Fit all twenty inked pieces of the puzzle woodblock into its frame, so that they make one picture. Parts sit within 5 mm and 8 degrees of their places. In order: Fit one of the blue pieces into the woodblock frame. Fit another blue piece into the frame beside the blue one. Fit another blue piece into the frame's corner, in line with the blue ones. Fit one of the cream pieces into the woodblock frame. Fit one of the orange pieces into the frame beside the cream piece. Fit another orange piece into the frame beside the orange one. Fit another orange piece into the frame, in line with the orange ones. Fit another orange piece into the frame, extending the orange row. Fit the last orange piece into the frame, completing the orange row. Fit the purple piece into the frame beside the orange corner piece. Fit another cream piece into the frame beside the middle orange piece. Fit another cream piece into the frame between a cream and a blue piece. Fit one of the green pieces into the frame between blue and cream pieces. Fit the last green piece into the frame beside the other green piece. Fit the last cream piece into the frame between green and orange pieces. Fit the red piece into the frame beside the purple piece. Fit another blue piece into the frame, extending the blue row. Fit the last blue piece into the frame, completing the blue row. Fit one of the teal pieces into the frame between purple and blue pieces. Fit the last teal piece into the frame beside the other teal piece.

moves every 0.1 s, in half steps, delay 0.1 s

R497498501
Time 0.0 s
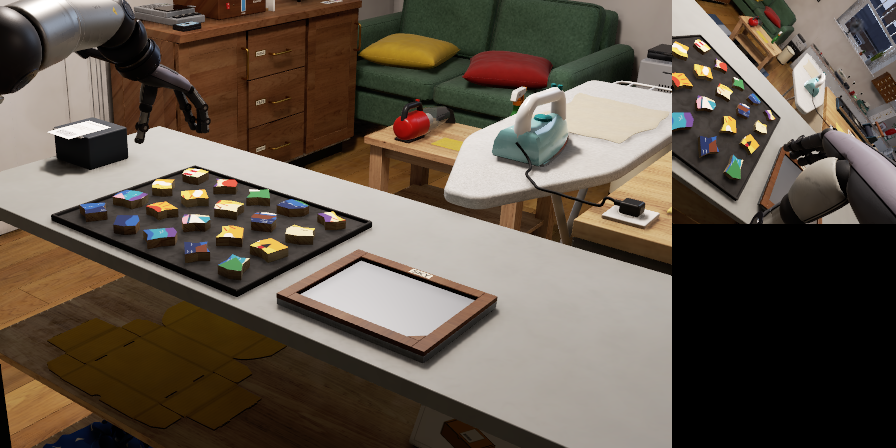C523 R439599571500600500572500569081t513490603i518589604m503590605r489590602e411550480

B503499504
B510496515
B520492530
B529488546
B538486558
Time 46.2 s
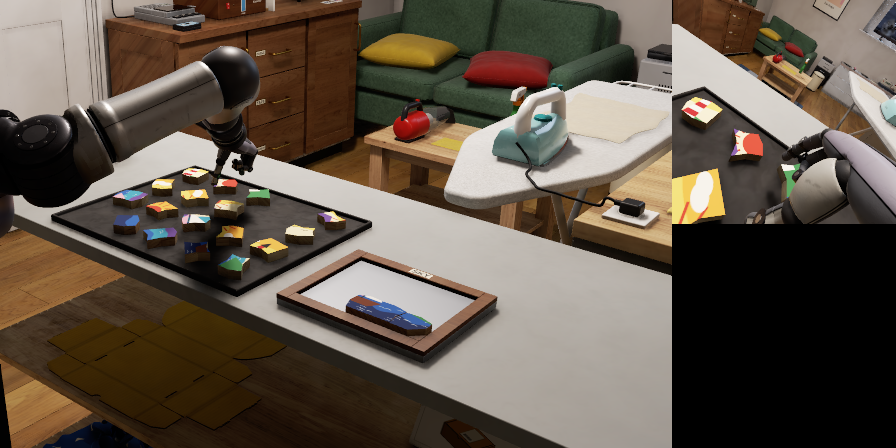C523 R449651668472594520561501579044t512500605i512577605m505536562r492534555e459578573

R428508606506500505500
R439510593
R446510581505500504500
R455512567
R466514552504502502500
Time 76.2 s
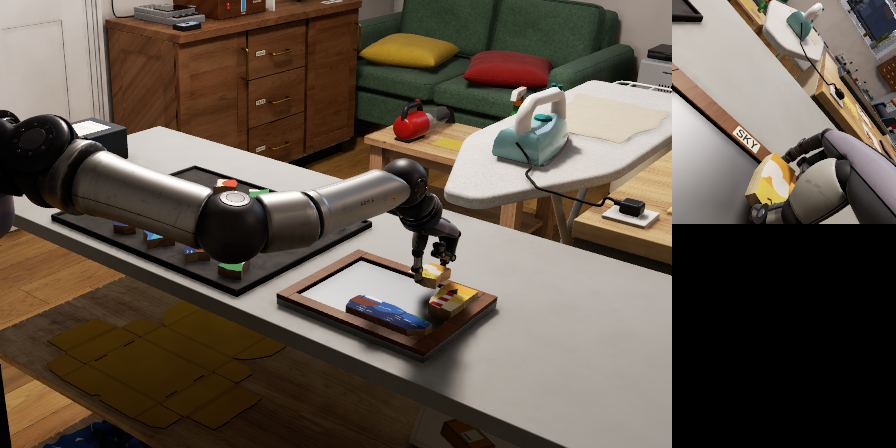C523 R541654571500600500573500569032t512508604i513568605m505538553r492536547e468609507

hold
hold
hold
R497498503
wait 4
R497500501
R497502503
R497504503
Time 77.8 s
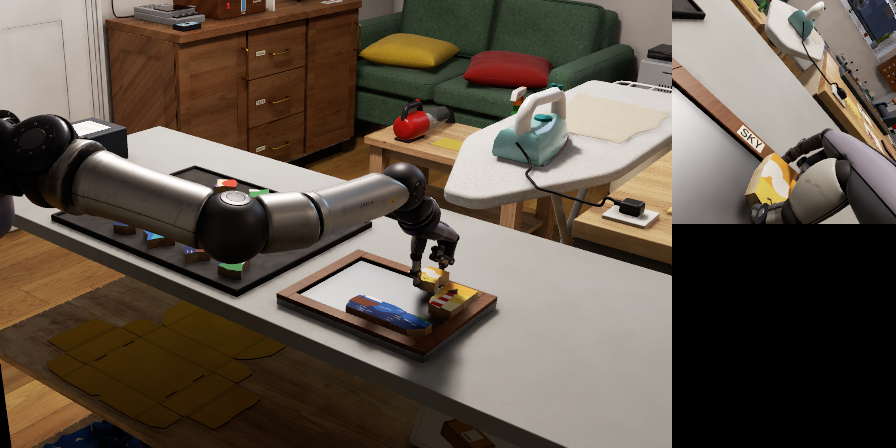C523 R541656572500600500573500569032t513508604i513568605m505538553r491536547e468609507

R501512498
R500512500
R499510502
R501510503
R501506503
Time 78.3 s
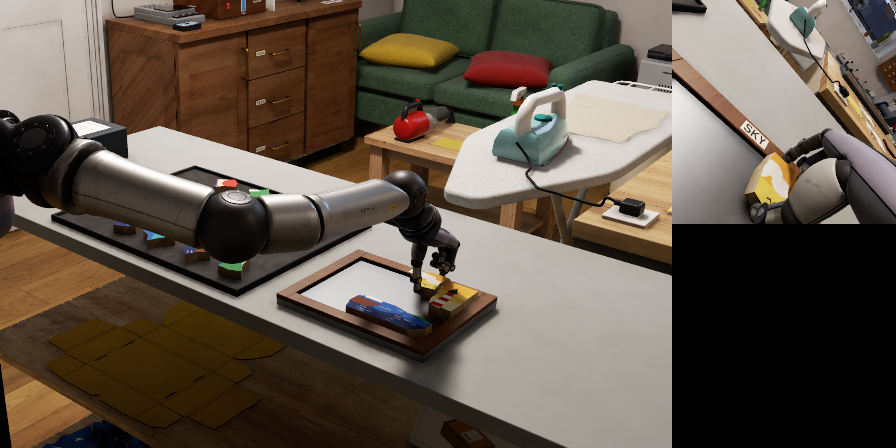C523 R541659572500600500573500569032t513508604i513568605m505538553r491536547e468609507

R501504503
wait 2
Rt500510499i500491499
Rt500504500i500496500
Rt500499500i500501500
Rt500498500i500502500
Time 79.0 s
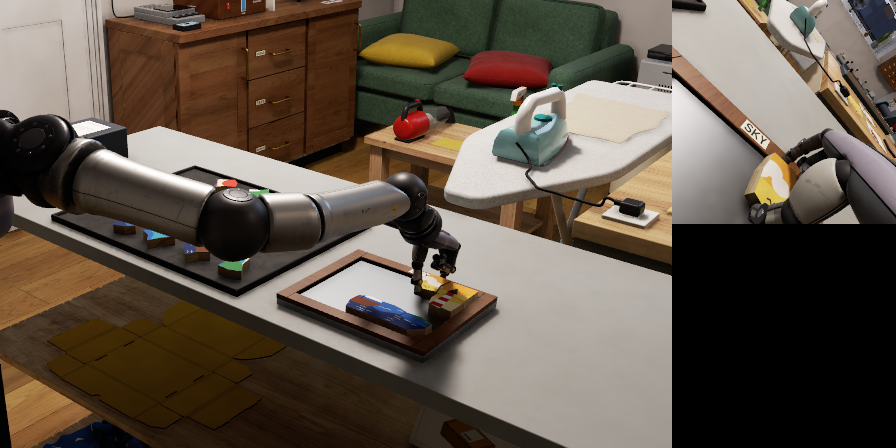C523 R542660572500600500573500569033t513507604i512568605m505538553r491536547e469609508

Rt500497500i500503500
Rt500496500i500504500
Rt500495500i500508500m500499504r500499503
Rt500498500i501509500m500500505r500499504
Ri501507500m500500505r500499504
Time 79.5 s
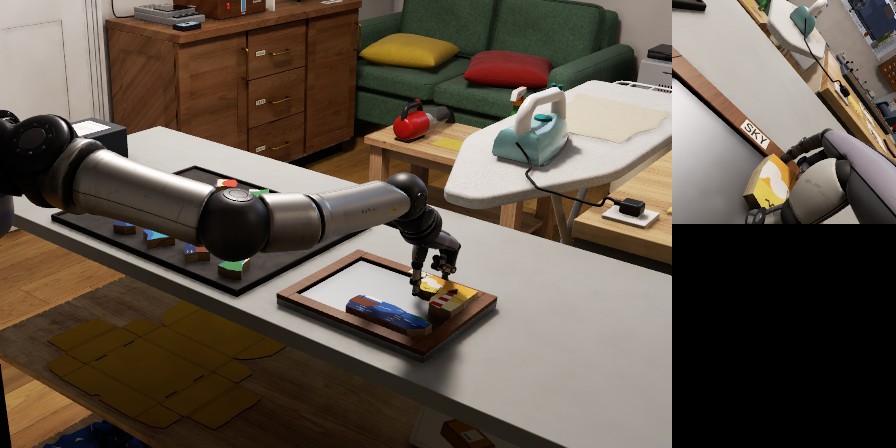C523 R542660572500600500573500569042t513502604i512575605m505537555r491536549e469609508

Rm500500505r501499504
R497496501m500499504r501499504
R497484501i500499500
R494468504500502500500i500498500m500500502r500499502
R473458516502506501500i500497500
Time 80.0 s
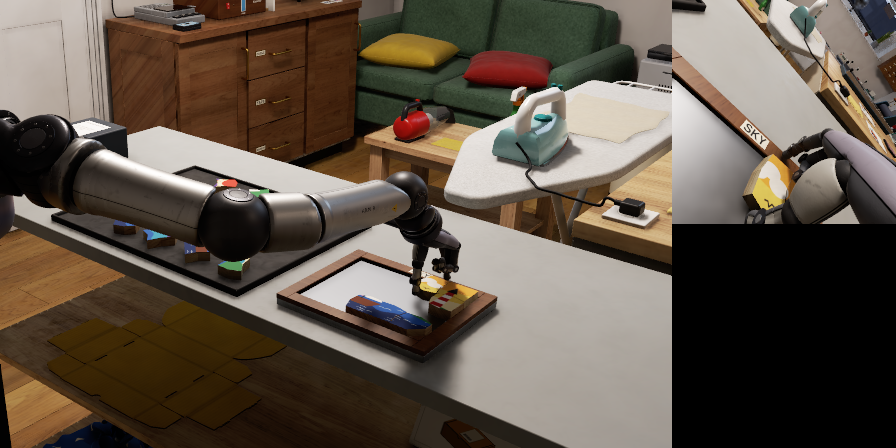C523 R542659572500600500573500569043t513502604i513579605m505536561r492534555e469609508

R444456532500512500500
R412462550500520500500
R386468563500526500500i499500500
R371476574500534500500
R362482578500540500500
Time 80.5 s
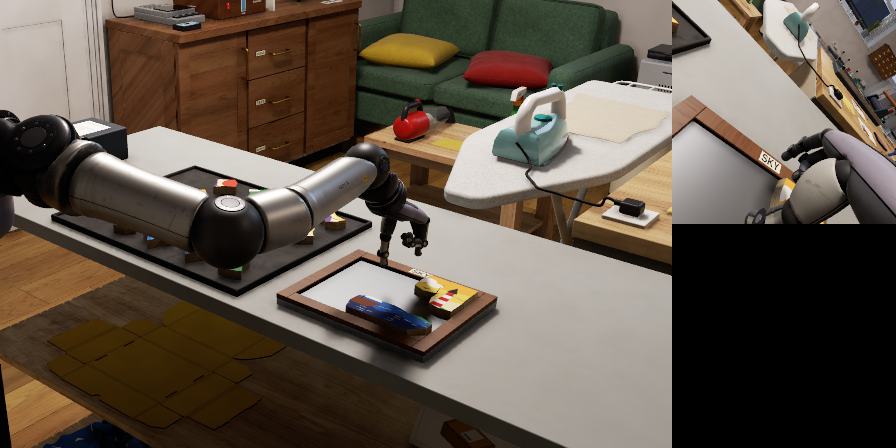C523 R527651581500600500580500560042t513502604i513577605m505537563r492534555e467610504

R356486582500544500500
R355492584500546500500
R355494584502548501500
R356500582502550501500
R359502579500546500500
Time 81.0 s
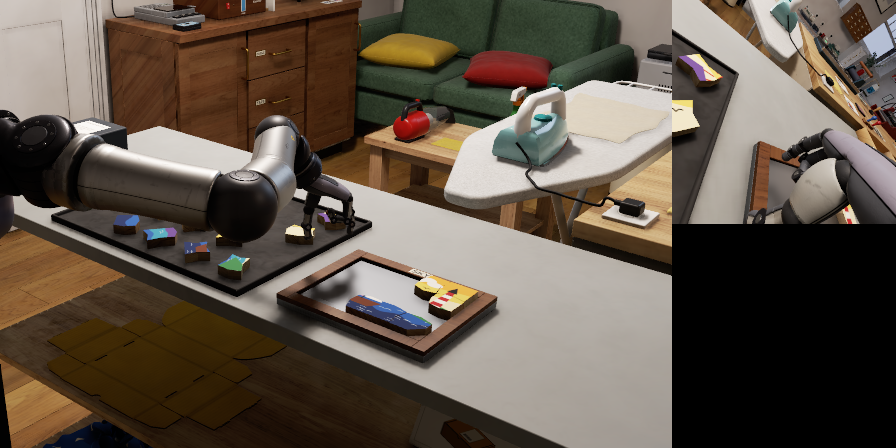C523 R497649598500600500595500531042t513502604i512577605m505537563r492534555e471604512

R365506576500544500500
R377508570500538500500
R389510562502532501500
R403512555502526501500
R415514547499520502500
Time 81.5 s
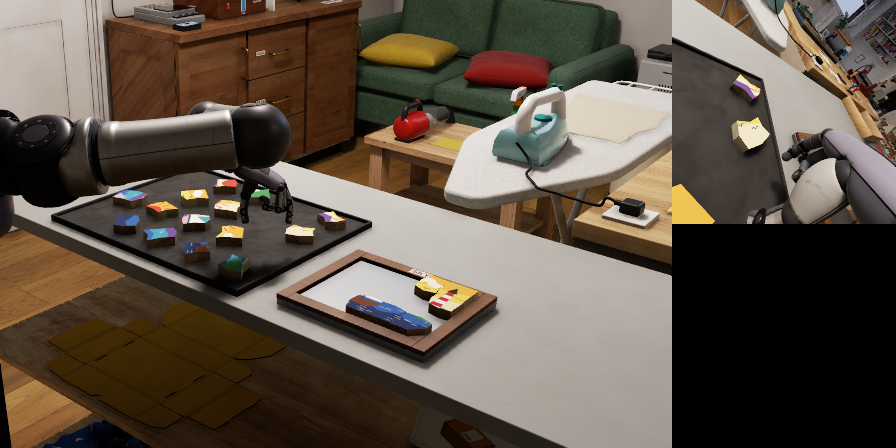C523 R471651613501600500600499503042t513502604i512577605m505537563r492534555e474590541

R427516540499516502500
R440518532499512502500
R457522522502508501500
R475522513
R489518506500502500500
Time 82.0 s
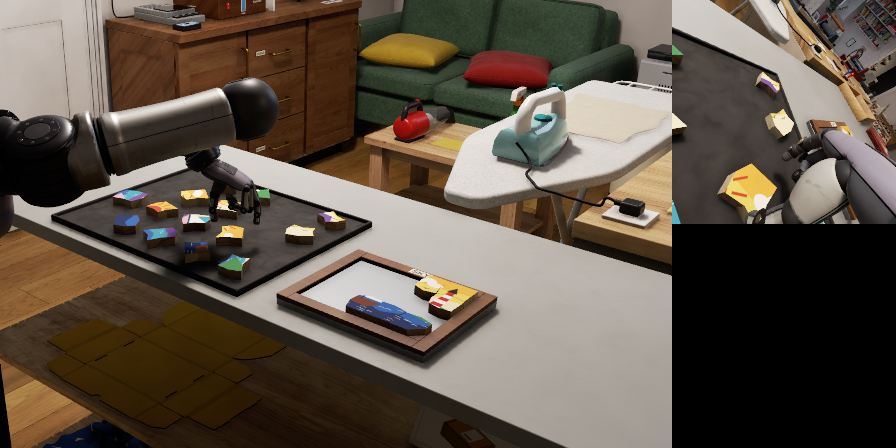C523 R458655621500600500600500492042t513502604i512577605m505537563r492534555e469586559

hold
hold
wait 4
R499498497
hold
hold
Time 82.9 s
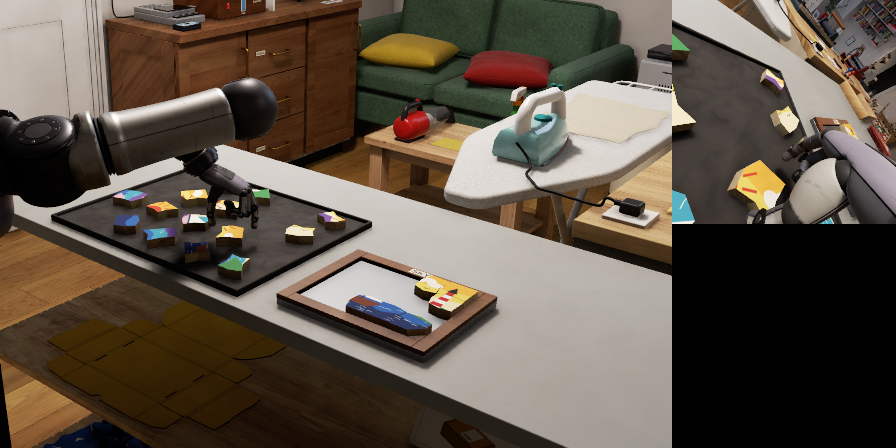C523 R457657621500600500600500492042t513502604i512577605m505537563r492534555e468587561

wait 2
R498508499t500505500i500495500
R498518499
R498526499t500505500i500496500
R497524501t500504500i500496500
R497516501t500504500i500495500
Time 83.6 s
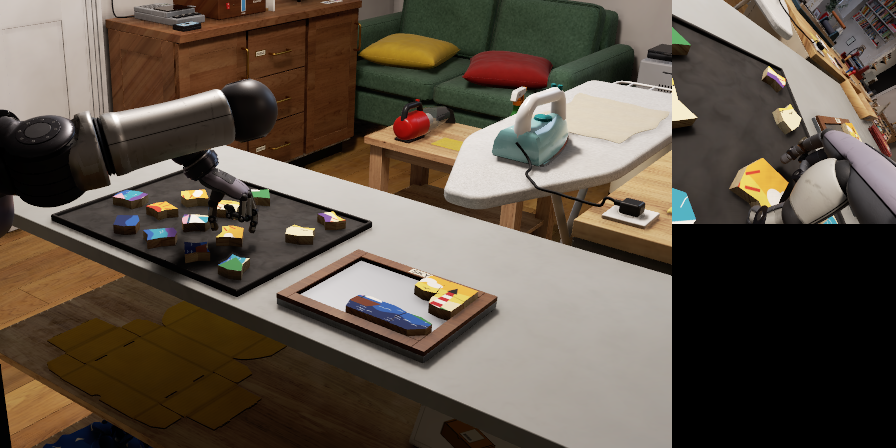C523 R457659621500600500600500492036t513506604i512572605m505537563r492534555e468588562

Rt500504500
Rt500504500i500495500
Rt500504500i500495500
Rt500504500i500495500
Rt500504500i500495500
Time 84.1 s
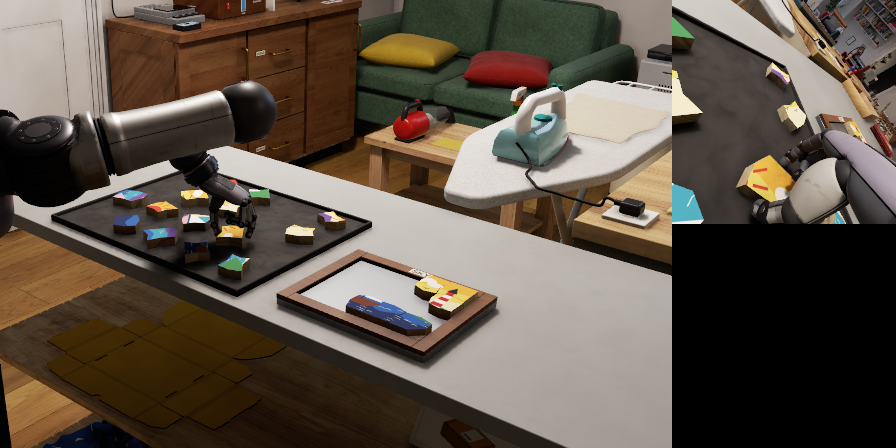C523 R457662621500600500600500492026t513512604i512565605m505537563r492534555e468589562

Rt500504500i500494500
Rt500501500i500498500
Rt500505500i501495499m500500499r500500499
Rt500510499i501491498m500500497r500500498
Rt500512498i501489497r500500497
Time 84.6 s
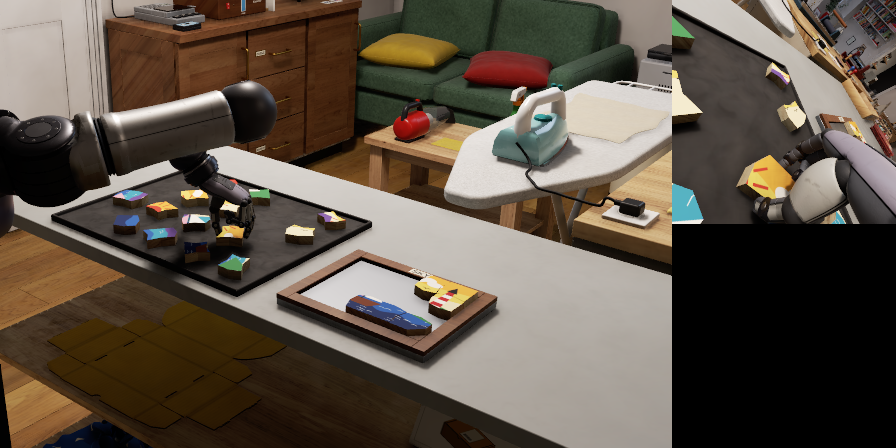C523 R457662621500600500600500492022t513514605i513561605m505537562r492534555e468589562

R498496499t501511498m500500497
R498484499t501513498i501488498m500500497r500500498e503502493
R501468498r500500498
R513450490500496500500m500500497r500500498
R533440480500490500500
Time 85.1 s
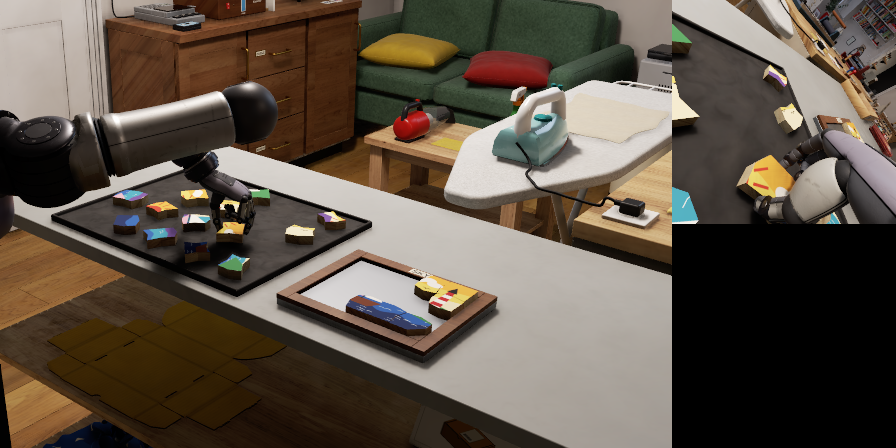C523 R457659621500600500600500492021t513516605i512561605m505537557r492534551e468589561

R565442463501482498500m500500497r500500498
R593452450501472498500
R616464438500464500500
R628474430500456500500m500501498r500501498
R631482427500452500500
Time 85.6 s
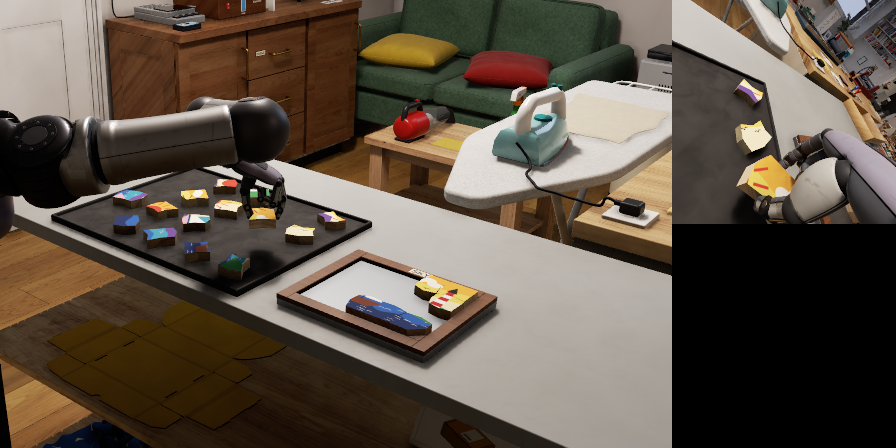C523 R474648612500600500600500509021t513516605i512561605m505537554r492534549e473589542

R634488426501448498500
R634494426499446497500e474584372
R634498426499446497500r500501500
R629502428499450497500
R622504434501454498500
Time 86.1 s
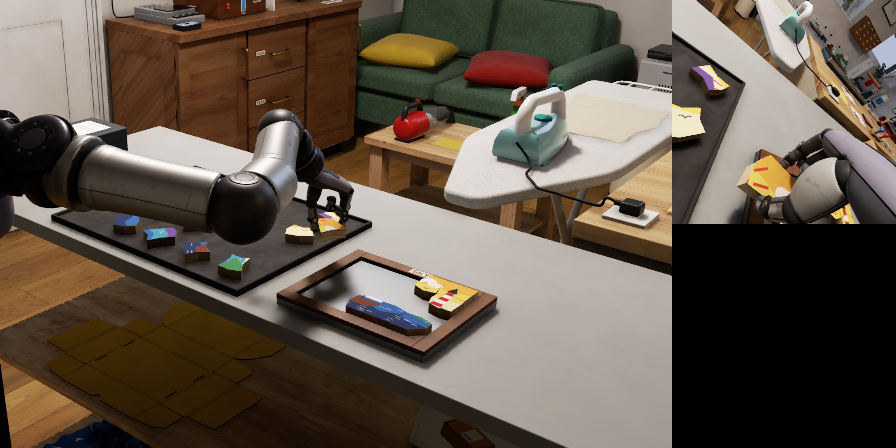C523 R503647596499600500589501546021t513516605i512561605m505538552r492535547e471605512

R610508440501462498500
R599510446499468497500
R585512453499474497500
R573514460499478497500
R560518468500482500500
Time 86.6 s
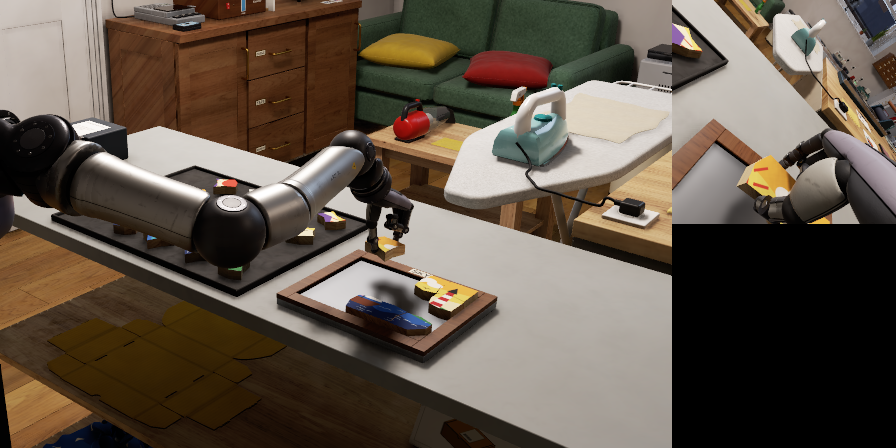C523 R525649584500600500575500567021t513516605i512561605m505538552r492535547e467610505

R548520476500486500500
R532522483
R517522490
R506516496499498497500
hold
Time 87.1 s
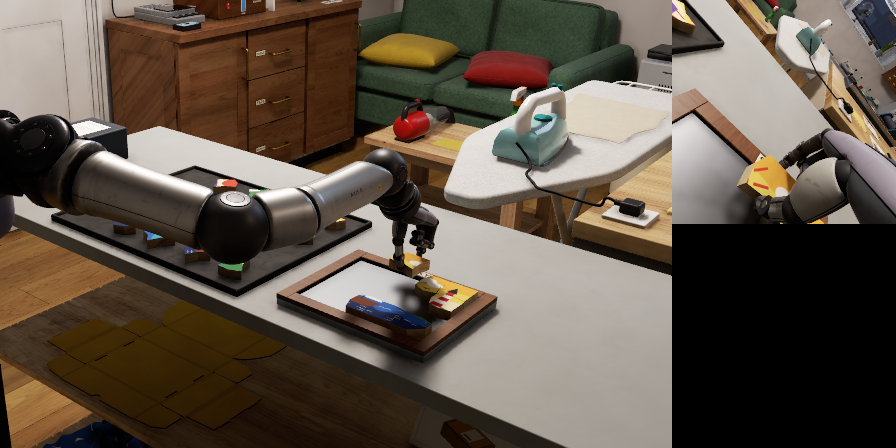C523 R534654579500600500569500572021t513516605i512561605m505538552r492535547e468610507

hold
R497498501500500500500
hold
R497498501
R497498501500498500500
R495500502499496502500
R496502500499494502500
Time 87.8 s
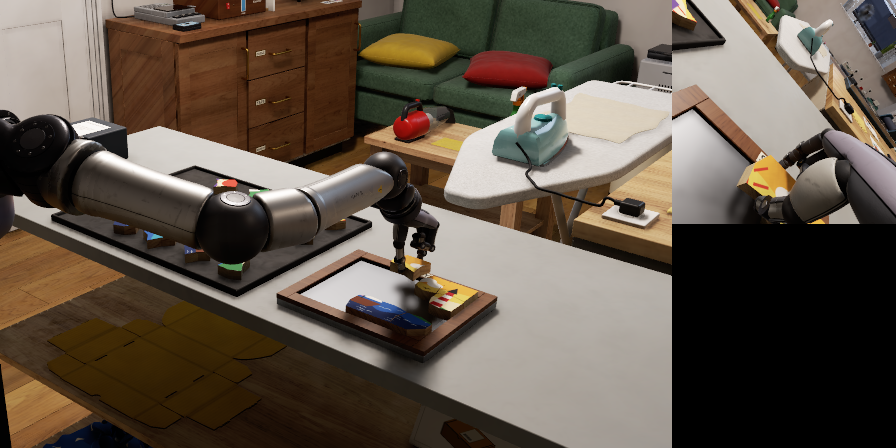C523 R534654579500600500569500573021t513516605i512561605m505538552r492535547e468610507

R496504500
R497506501
R497506501
R498508499
R501508498500502500500t499512497r500501499
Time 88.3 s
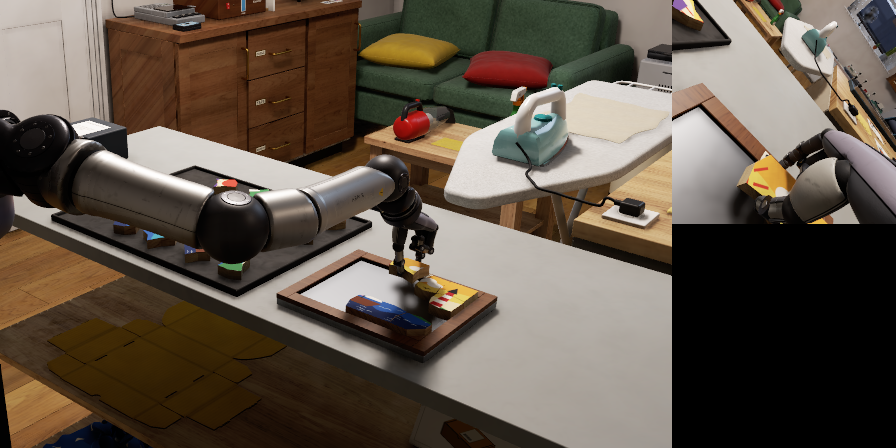C523 R533656580499600500567501574021t513516605i512561605m505538552r492535547e468610507

R501510498
R501512498
R500512500
R501512503
R501508503t502512498
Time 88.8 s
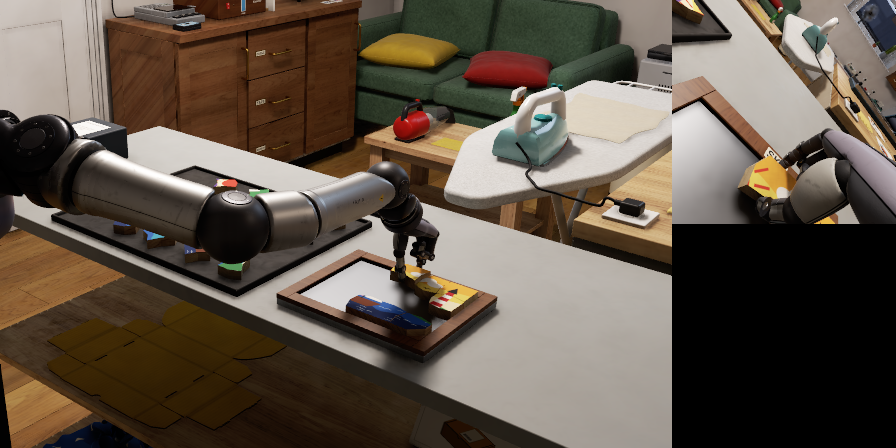C523 R534658579499600500568501574021t511516604i512561606m505538552r492536546e468610507

R501506503
R499504502
R499502502
hold
hold
hold
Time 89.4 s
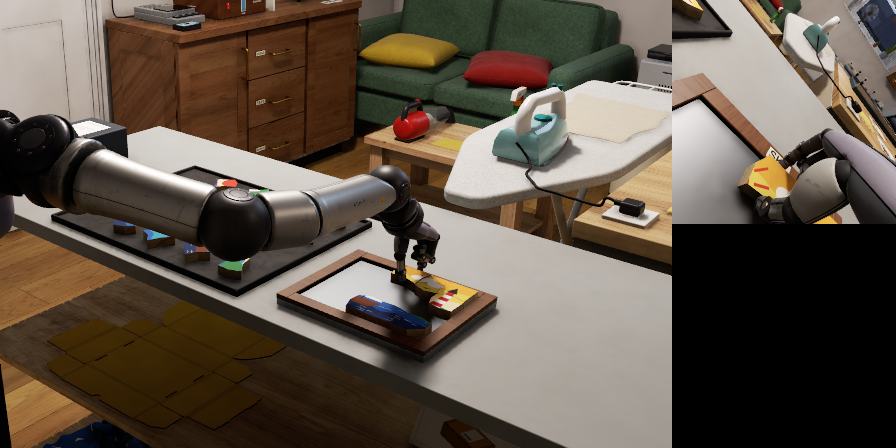C523 R534660580499600500567500574021t512515604i512561605m505538552r492536546e469609508

hold
hold
R499500502
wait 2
Rt501510499i502490498
Rt500504500i501496500
R497500501t500499500i500501500
Rt500499500i500502500
Rt500498500i500504500
Rt500497500i500505500
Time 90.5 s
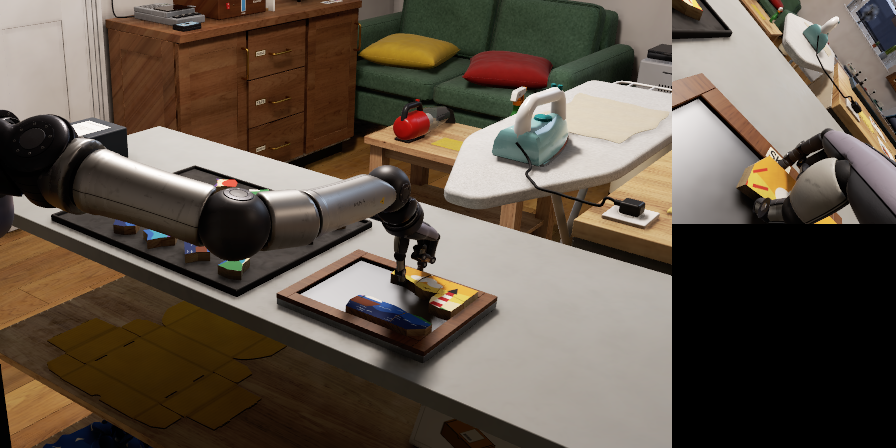C523 R534660580499600500567500574024t512513604i512562606m505538552r492536546e469609508

Rt500490500i500513500m500499504r500498504
Rt500492500i500514499m500498506r500499504
Rt500496500i500512499m500498506r500499504
Ri501507499m500500505r500499505
Ri501501500m500501504
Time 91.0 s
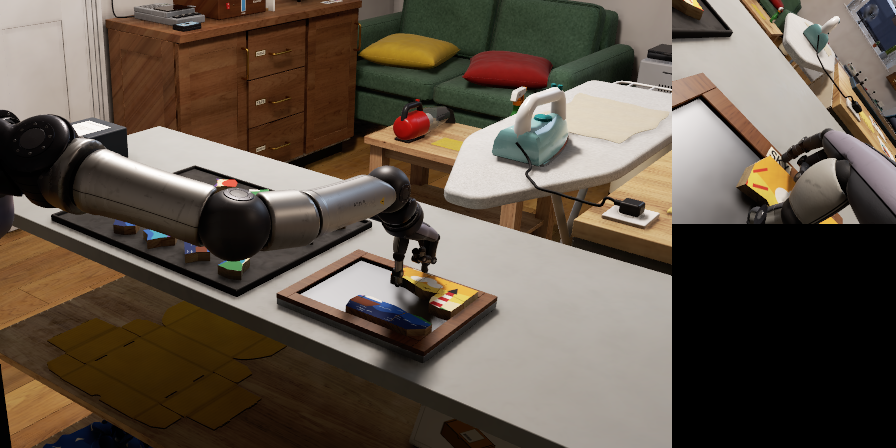C523 R534660580499600500567501574038t512505605i512576605m505536558r492535550e469609508

R497484501i500496501r500499504
R494470504i500495501
R473460516m500500501
R447460531i500498500
R416466550500502500500
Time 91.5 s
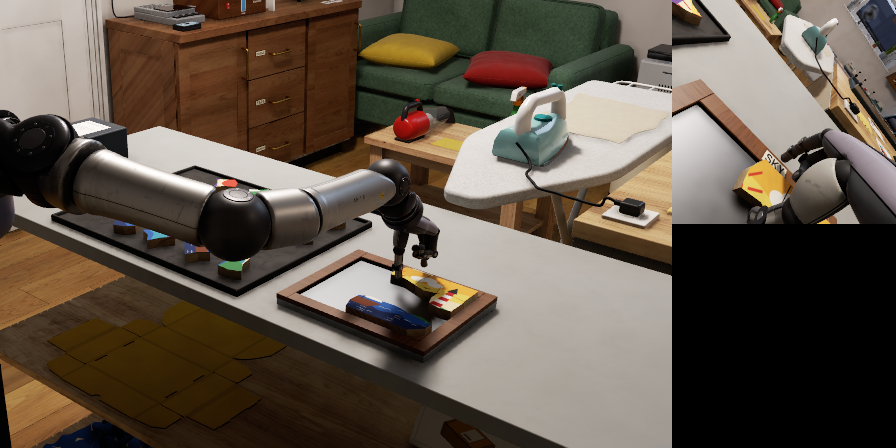C523 R533656580499600500568500574037t512505605i513574606m505537562r492534555e469609507

R395472563
R379476575
R368482579500502500500
R364486584500502500500
R362490583500504500500
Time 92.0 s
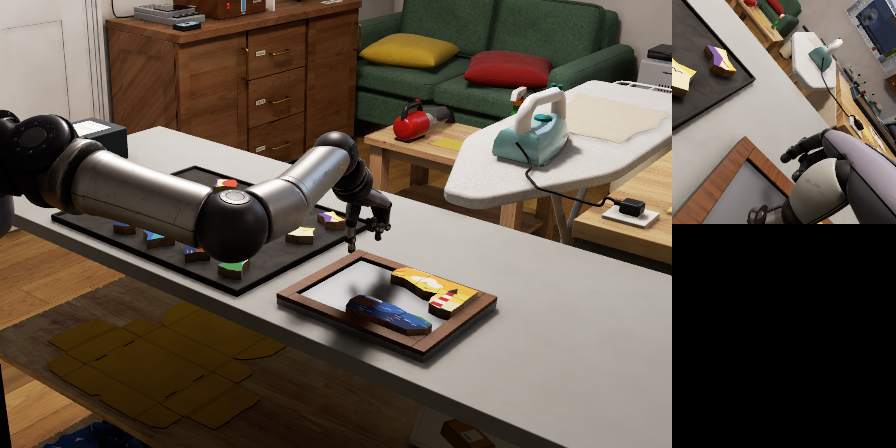C523 R512651593500600500568500573037t512506605i513573605m505536562r492534556e468609507

R362492583
R362492583500504500500
R362496583500504500500
R362496583
R360500582502504501500
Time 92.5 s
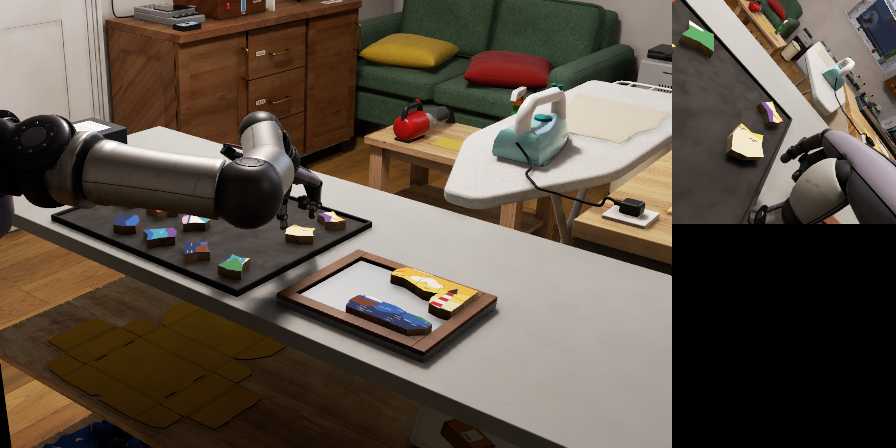C523 R484649611500600500570500571037t512506605i513573605m505536562r492534556e473601519

R362500583502504501500
R362504583
R363504581499504502500
R368506579
R375506573500504500500
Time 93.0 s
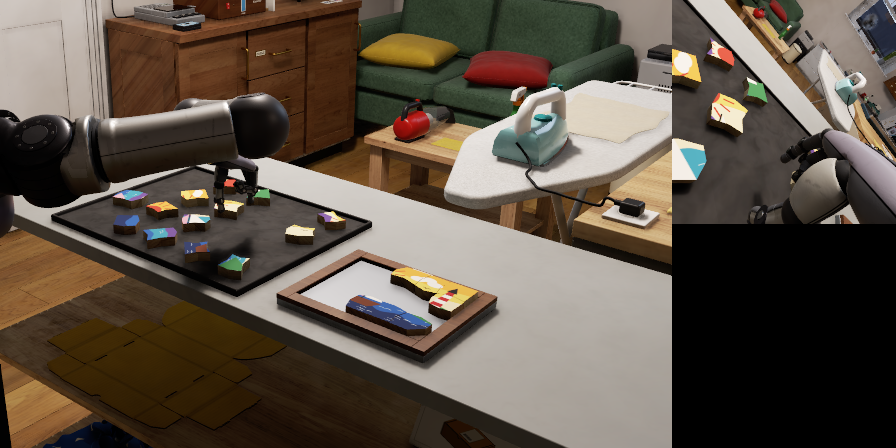C523 R455650629500600500572500569037t512506605i513573605m505536562r492534556e472586547

R385508567e444484620
R394510560
R408512553
R420512547
R434514540
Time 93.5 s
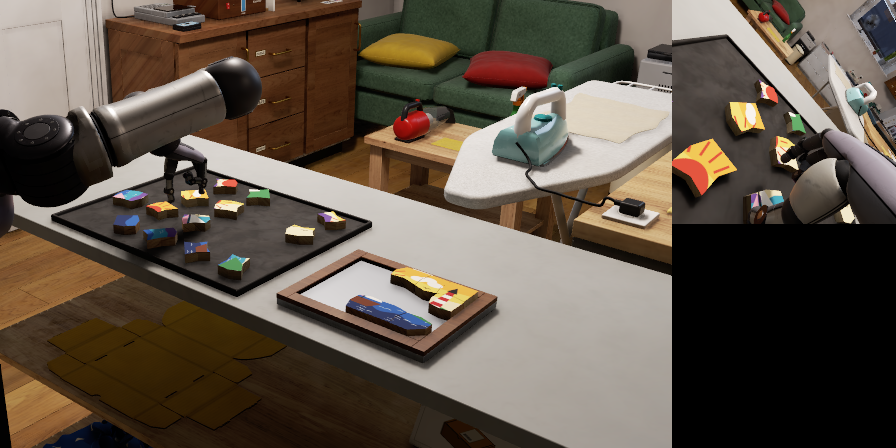C523 R432652643500600500573500568037t512506605i513573605m505536562r492534556e461582572

R444516532502502501500
R460520521
R475520513
R489516506
hold
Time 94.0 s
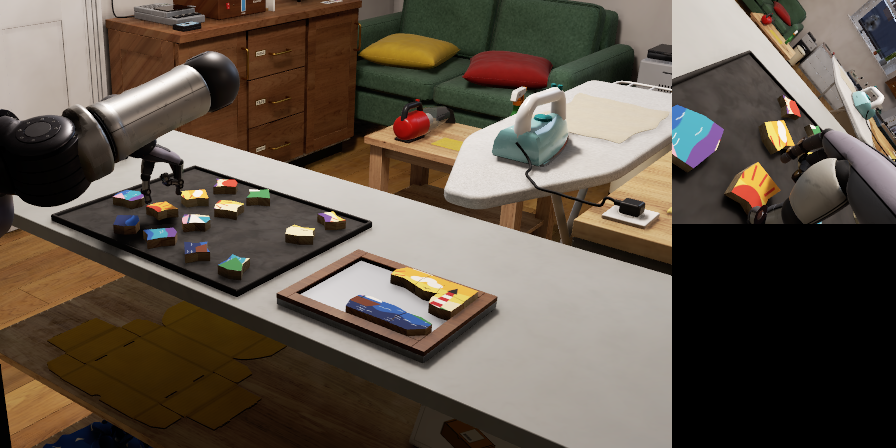C523 R421656650500600500574500567037t512506605i513573605m505536562r492534556e452583583

R498502499
hold
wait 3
R499496497
hold
hold
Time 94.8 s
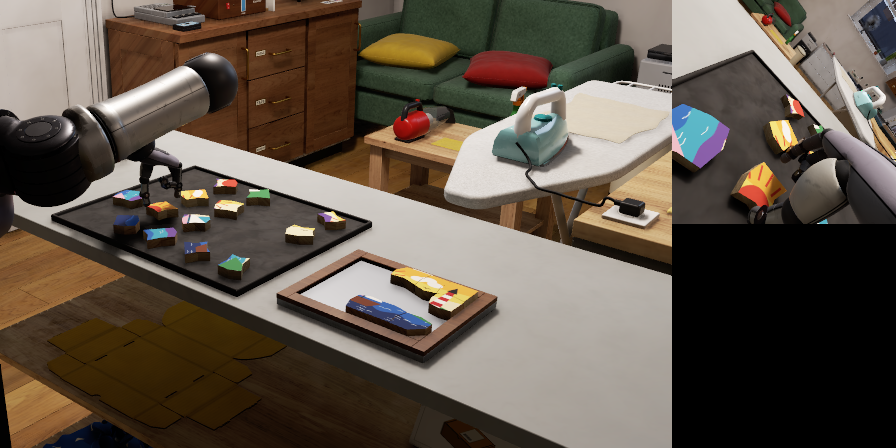C523 R420657650500600500574500567037t512506605i513573605m505536562r492534556e452584583

hold
R498508499t501502500i500497500e502510501
R499518497t501503500i500496500e501514503
R499526497t500504500i500496500e500518504
R498524499t500504500i500495500e500516504
R498518499t500504500i500495500e498512505
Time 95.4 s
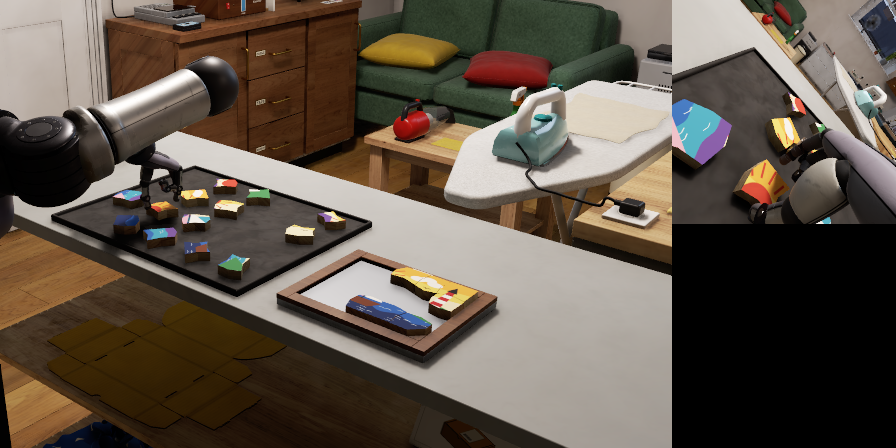C523 R421659649500600500574500567032t513508605i513570605m505536562r492534556e452585584

Rt500504500i500495500
Rt500504500i500495500
Rt500504500i500495500
Rt500504500i500494500
Rt500501500i500499500
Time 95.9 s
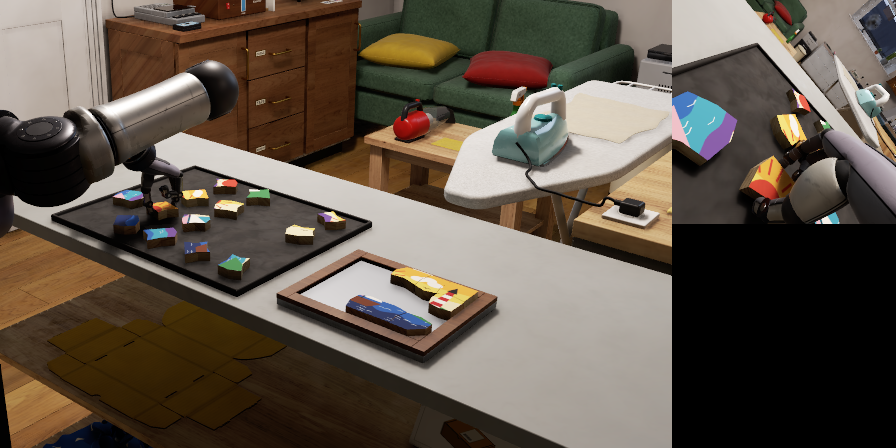C523 R421662650500600500574500567023t513514605i513562606m505536562r492534556e452587584

Rt500504499i500496499
Rt500509499i501492498m500500498r500500498
Rt500512498i501488497m500500497
R498494499r500500497
R498482499t501512498i501488498m500500497
R501464498r500500498
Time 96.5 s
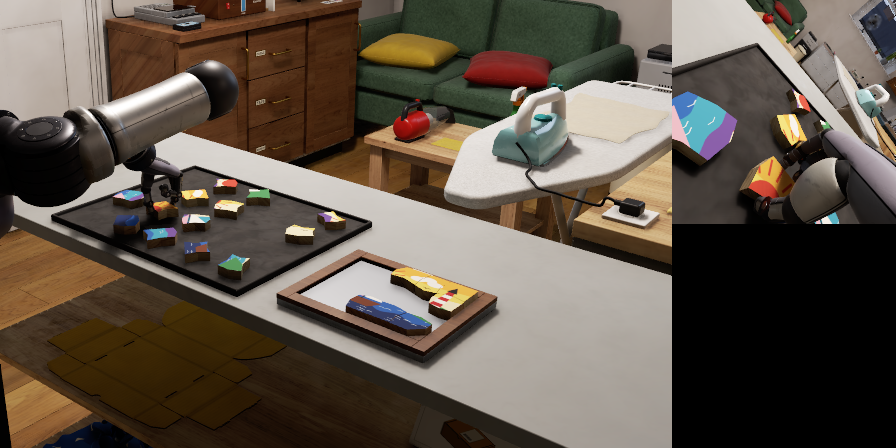C523 R421661650500600500574500567021t512515604i513560605m505536559r492534553e452587584

R516450488500498500500m500500497r500500498
R538444473
R573448454500496500500m500500497r500500498e559480421
R600458438500496500500e573492395
R620468427500494500500m500500498r500500498e580504371
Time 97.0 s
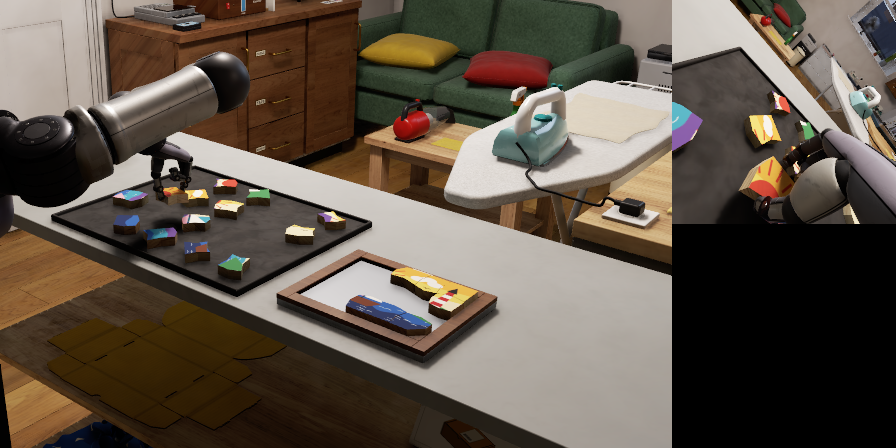C523 R428652645500600500573500568021t513515604i512560606m505537555r492534550e457582577

R630476420498492499500e575520356
R635482418498490499500e565532345
R636486416498490499500m500501499r500501499
R636490416500490500500
R636492416500490500500
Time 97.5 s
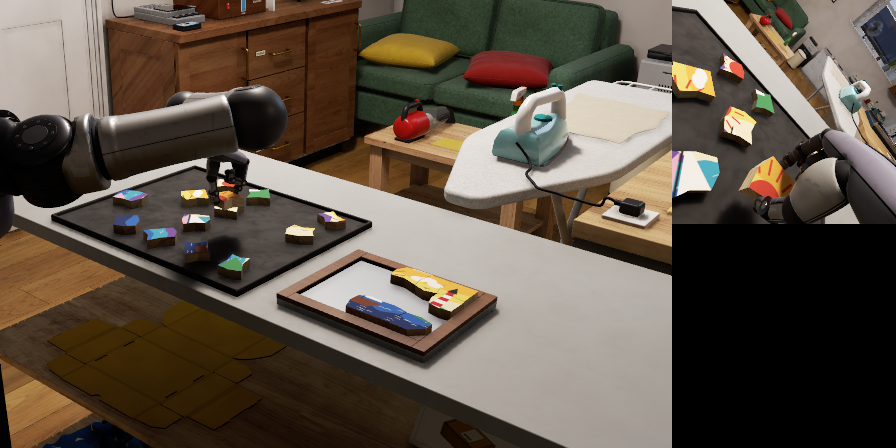C523 R457647628500600500568500573021t513515604i512560606m505537553r492534548e472586547

R636496416500490500500
R638498417498490499500r500501499
R639502415499490497500
R638502417499490497500
R632504421501490498500
